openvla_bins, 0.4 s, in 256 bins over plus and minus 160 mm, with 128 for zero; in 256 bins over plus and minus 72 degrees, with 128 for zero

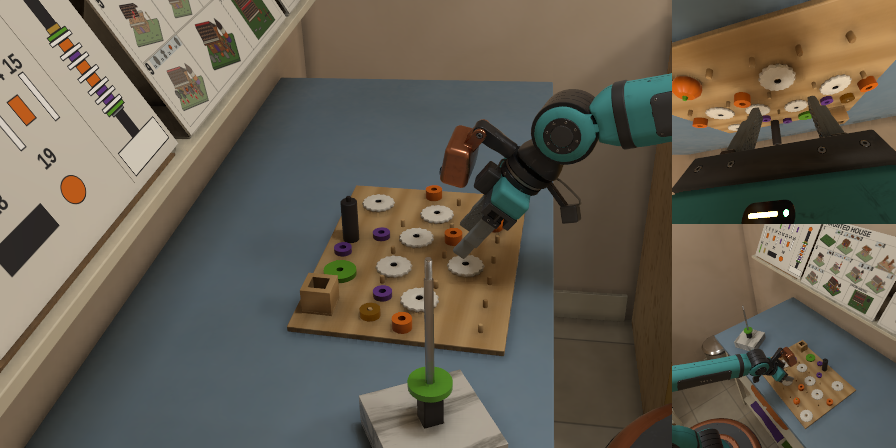R 191 16 1242, -51 65 56, -25 51 -82, 64. Camera 1564, -7 -85 -52

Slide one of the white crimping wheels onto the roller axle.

129 132 131 128 128 128 149
